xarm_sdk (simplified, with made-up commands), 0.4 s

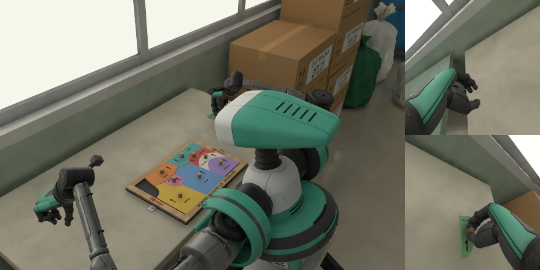R 536 -415 76, -1 -2 -100, 89 -45 0, 6, tips 15 35 124, 23 55 125, 6 57 125, -10 41 59, -21 41 53. L 502 410 131, -1 0 -100, -97 -25 1, 22, tips 15 -29 125, 24 -66 126, 6 -66 125, -10 -40 66, -22 -39 60. Base. Camera -221 767 891, 48 -68 -55, -81 -59 1
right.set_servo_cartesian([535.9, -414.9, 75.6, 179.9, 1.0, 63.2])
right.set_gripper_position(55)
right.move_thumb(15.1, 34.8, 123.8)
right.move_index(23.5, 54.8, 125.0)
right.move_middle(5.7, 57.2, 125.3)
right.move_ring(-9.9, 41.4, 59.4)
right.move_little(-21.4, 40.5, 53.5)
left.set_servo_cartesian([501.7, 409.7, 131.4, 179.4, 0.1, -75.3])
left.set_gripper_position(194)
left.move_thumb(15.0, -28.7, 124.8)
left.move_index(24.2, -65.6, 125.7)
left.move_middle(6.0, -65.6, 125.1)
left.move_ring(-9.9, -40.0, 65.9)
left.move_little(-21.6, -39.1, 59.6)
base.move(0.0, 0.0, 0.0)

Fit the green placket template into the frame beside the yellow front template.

right.set_servo_cartesian([526.5, -303.5, 75.8, 180.0, 2.5, 61.5])
right.set_gripper_position(0)
right.move_thumb(15.2, 41.0, 121.9)
right.move_index(22.6, 50.8, 124.0)
right.move_middle(5.6, 53.7, 123.7)
right.move_ring(-9.9, 42.3, 57.5)
right.move_little(-21.4, 41.5, 52.6)
left.set_servo_cartesian([501.5, 410.1, 130.1, 179.3, 0.1, -75.3])
left.set_gripper_position(198)
left.move_thumb(14.9, -28.8, 124.8)
left.move_index(24.2, -65.7, 125.7)
left.move_middle(6.0, -66.0, 125.3)
left.move_ring(-10.0, -40.0, 66.0)
left.move_little(-21.0, -39.2, 58.8)
